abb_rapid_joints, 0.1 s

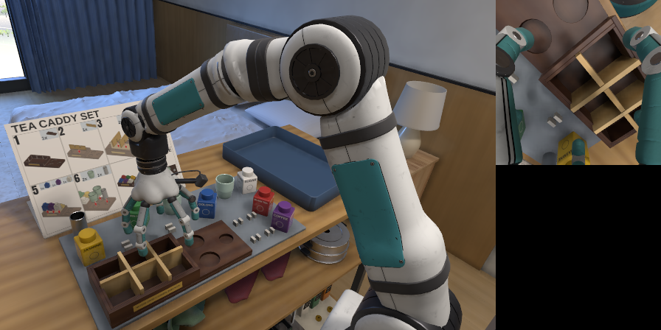R joints 1 23 100 0 65 -73, 561 -7 122, -14 0 -99, 30 95 -4, 143, tips 0 -79 147, 76 -25 147, 47 65 147, -47 64 147, -76 -25 147. Torso joints 605. Camera 89 378 651, 48 -72 -51, -80 -59 8
MoveAbsJ [0.9,23.4,99.7,0.0,65.1,-73.4], vmax, fine, tool0;
g_MoveTo 142.8;
Set_thumb [0.0,-79.2,147.2];
Set_index [75.8,-25.0,147.4];
Set_middle [46.7,64.5,147.0];
Set_ring [-46.6,64.3,147.1];
Set_little [-75.9,-24.8,147.1];
Set_torso [604.6];

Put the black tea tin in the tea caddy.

MoveAbsJ [6.0,21.6,102.2,-1.2,62.9,-77.3], vmax, fine, tool0;
g_MoveTo 126.7;
Set_thumb [0.0,-72.7,146.6];
Set_index [66.8,-22.0,146.8];
Set_middle [40.7,55.5,146.5];
Set_ring [-40.6,55.3,146.5];
Set_little [-65.8,-21.8,146.5];
